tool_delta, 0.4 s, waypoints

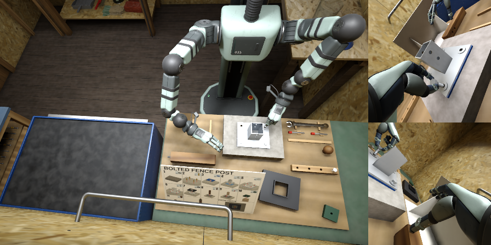R 56 991 296, 50 79 -36, 64 -62 -45, 81, tips 13 -10 103, 18 89 104, 3 90 105, -11 90 102. L 332 1010 407, -9 98 -17, 47 19 86, 4, tips 13 -29 104, 13 -53 105, 5 -38 53, -8 -36 47. Base. Camera 1136, -8 92 39, 100 9 0

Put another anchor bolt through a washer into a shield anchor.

R500500500t500500500r500500500 L500503502500500500496t502485495i502513496m500500501r499499499 B500500500
